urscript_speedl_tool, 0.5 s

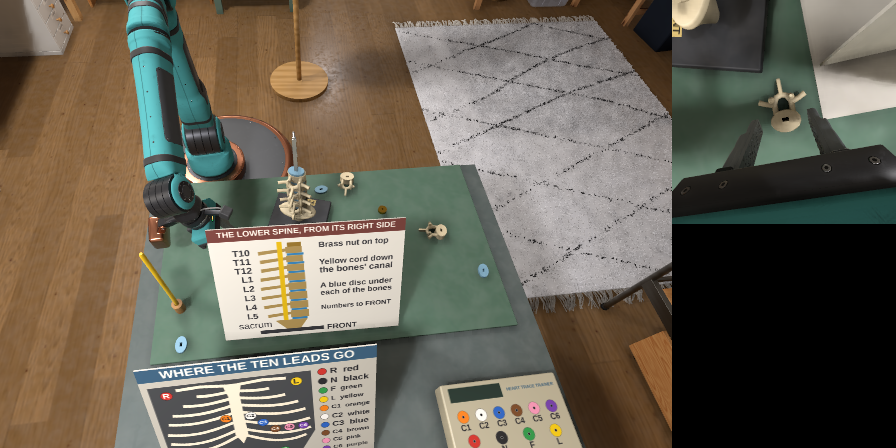R -243 925 528, 40 91 5, 12 0 -99, 59. Base. Camera 989, 3 84 53, 100 -4 0

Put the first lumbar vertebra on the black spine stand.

speedl(in_tool([-0.023, 0.001, 0.060, 0.00, 0.00, 0.00]), a=5)
rq_move(118)
set_base([0.000, 0.000, 0.000])
